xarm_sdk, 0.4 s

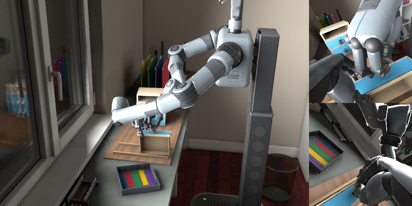R 408 247 163, 1 1 -100, 88 47 2, 0, tips 19 41 122, 24 53 123, 6 59 123, -14 43 56. L 465 247 131, -35 0 -94, 2 100 -1, 35, tips 16 -21 123, 26 -72 124, 6 -72 124, -14 -43 57. Base. Camera 99 1905 967, 17 -91 -37, -98 -18 1
right.set_servo_cartesian([408.3, 246.7, 162.6, 179.1, 0.0, 118.1])
right.set_gripper_position(0)
right.move_thumb(18.7, 41.3, 121.7)
right.move_index(24.1, 53.5, 122.9)
right.move_middle(5.6, 59.4, 123.0)
right.move_ring(-13.6, 42.8, 56.2)
left.set_servo_cartesian([465.2, 246.7, 130.6, -179.5, -20.3, 178.8])
left.set_gripper_position(310)
left.move_thumb(16.4, -20.8, 123.3)
left.move_index(25.8, -72.3, 124.4)
left.move_middle(5.6, -72.3, 124.2)
left.move_ring(-13.5, -42.8, 56.8)
base.move(0.0, 0.0, 0.0)

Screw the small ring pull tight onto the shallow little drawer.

right.set_servo_cartesian([403.2, 248.8, 166.1, 179.9, -0.6, 109.4])
right.move_thumb(22.6, 65.1, 110.5)
right.move_index(23.1, 40.5, 116.9)
right.move_middle(5.6, 45.0, 115.6)
right.move_ring(-13.4, 42.9, 56.2)
left.set_servo_cartesian([466.5, 246.5, 129.8, -179.5, -20.0, 179.1])
left.set_gripper_position(181)
left.move_thumb(20.4, -57.0, 110.3)
left.move_index(23.9, -53.3, 119.2)
left.move_middle(5.6, -53.2, 116.9)
left.move_ring(-13.4, -42.4, 56.8)
